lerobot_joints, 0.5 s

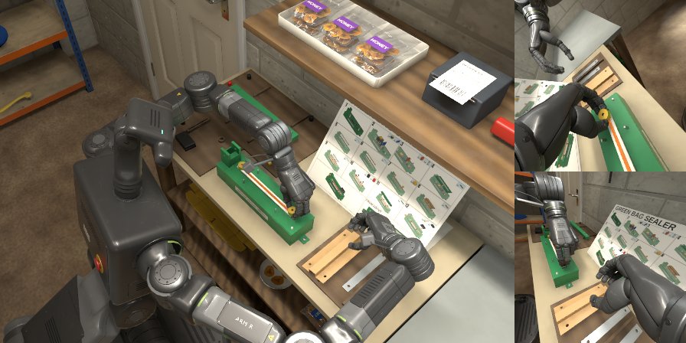R joints 107 65 -83 77 139 -79 -30, 522 -303 950, -28 44 -86, 64 75 17, 35, tips 15 22 124, 21 72 125, 4 72 125, -12 73 122, -28 74 109. L joints 107 13 -83 94 94 -61 1, 462 -124 891, 1 1 -100, -15 99 1, 16, tips 14 -31 124, 24 -63 125, 6 -60 125, -10 -43 56, -22 -42 51. Torso joints 151. Base. Camera -14 -746 2000, 32 55 -77, 86 -51 0
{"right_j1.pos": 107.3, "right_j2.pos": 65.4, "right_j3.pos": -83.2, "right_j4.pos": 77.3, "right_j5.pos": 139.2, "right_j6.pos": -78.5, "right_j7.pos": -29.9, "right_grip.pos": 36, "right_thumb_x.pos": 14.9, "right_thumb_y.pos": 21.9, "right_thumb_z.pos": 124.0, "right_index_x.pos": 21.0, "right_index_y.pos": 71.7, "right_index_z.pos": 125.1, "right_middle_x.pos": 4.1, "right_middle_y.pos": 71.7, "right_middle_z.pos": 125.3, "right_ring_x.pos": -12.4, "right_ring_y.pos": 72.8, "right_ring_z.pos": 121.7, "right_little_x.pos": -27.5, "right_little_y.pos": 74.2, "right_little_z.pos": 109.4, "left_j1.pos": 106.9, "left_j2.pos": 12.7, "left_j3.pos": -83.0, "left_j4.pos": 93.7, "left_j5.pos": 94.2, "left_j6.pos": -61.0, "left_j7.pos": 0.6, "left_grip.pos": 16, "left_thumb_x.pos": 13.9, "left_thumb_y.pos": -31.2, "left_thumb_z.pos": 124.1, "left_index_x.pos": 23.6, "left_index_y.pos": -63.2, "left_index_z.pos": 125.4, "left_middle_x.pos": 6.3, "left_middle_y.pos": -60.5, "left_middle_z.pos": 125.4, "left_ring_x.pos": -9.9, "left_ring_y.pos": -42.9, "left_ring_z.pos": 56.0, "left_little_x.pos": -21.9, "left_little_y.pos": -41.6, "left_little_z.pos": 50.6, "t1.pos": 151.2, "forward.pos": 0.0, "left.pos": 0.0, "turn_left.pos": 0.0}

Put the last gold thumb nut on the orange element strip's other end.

{"right_j1.pos": 107.4, "right_j2.pos": 65.4, "right_j3.pos": -83.2, "right_j4.pos": 77.3, "right_j5.pos": 139.2, "right_j6.pos": -78.5, "right_j7.pos": -29.8, "right_grip.pos": 36, "right_thumb_x.pos": 15.0, "right_thumb_y.pos": 21.6, "right_thumb_z.pos": 124.0, "right_index_x.pos": 21.0, "right_index_y.pos": 71.9, "right_index_z.pos": 125.2, "right_middle_x.pos": 4.1, "right_middle_y.pos": 71.9, "right_middle_z.pos": 125.3, "right_ring_x.pos": -12.5, "right_ring_y.pos": 72.7, "right_ring_z.pos": 121.8, "right_little_x.pos": -27.5, "right_little_y.pos": 74.2, "right_little_z.pos": 109.4, "left_j1.pos": 103.8, "left_j2.pos": -2.8, "left_j3.pos": -78.2, "left_j4.pos": 60.7, "left_j5.pos": 121.2, "left_j6.pos": -92.0, "left_j7.pos": -74.4, "left_grip.pos": 1, "left_thumb_x.pos": 16.2, "left_thumb_y.pos": -44.9, "left_thumb_z.pos": 119.5, "left_index_x.pos": 21.5, "left_index_y.pos": -51.2, "left_index_z.pos": 121.3, "left_middle_x.pos": 6.1, "left_middle_y.pos": -57.2, "left_middle_z.pos": 124.2, "left_ring_x.pos": -10.1, "left_ring_y.pos": -42.8, "left_ring_z.pos": 55.9, "left_little_x.pos": -21.5, "left_little_y.pos": -41.6, "left_little_z.pos": 50.5, "t1.pos": 150.9, "forward.pos": 0.0, "left.pos": 0.1, "turn_left.pos": 0.0}
